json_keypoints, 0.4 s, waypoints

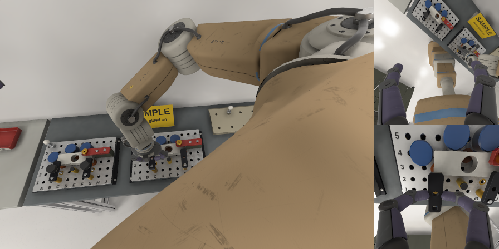R 297 -126 81, 0 -1 -100, -68 -73 1, 19, tips 0 -20 130, 0 15 130. L 402 77 527, 0 0 -100, 0 -100 0, 126, tips 0 75 146, 0 -74 147. Base. Head -49 60. Camera 60 -51 723, 33 -37 -87, -75 -66 0
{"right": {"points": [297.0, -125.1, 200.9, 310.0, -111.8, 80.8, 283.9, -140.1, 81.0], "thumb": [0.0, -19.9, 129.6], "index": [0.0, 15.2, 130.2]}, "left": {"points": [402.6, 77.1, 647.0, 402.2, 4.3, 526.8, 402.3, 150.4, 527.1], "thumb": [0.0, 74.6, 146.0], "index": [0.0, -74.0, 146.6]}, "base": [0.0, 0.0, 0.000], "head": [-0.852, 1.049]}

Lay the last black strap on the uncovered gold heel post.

{"right": {"points": [295.9, -126.2, 199.0, 304.5, -118.0, 79.0, 288.5, -135.3, 79.0], "thumb": [0.0, -12.7, 126.1], "index": [0.0, 4.4, 124.1]}, "left": {"points": [402.5, 76.9, 647.0, 402.2, 4.1, 526.9, 402.3, 150.2, 527.1]}}
